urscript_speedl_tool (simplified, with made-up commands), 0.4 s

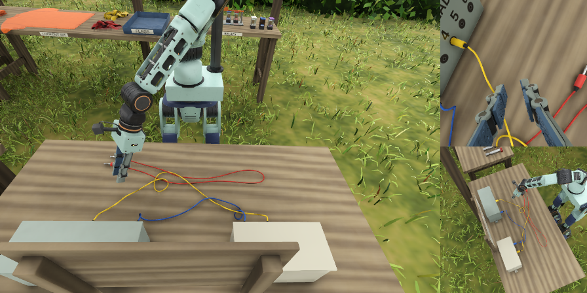R -303 591 434, -33 91 -26, -62 0 78, 27. Base. Camera 697, 4 71 70, 100 -6 0

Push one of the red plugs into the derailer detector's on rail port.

speedl(in_tool([-0.020, 0.144, 0.016, -0.30, 0.01, 0.65]), a=5)
rq_move(206)
set_base([0.000, 0.000, 0.000])
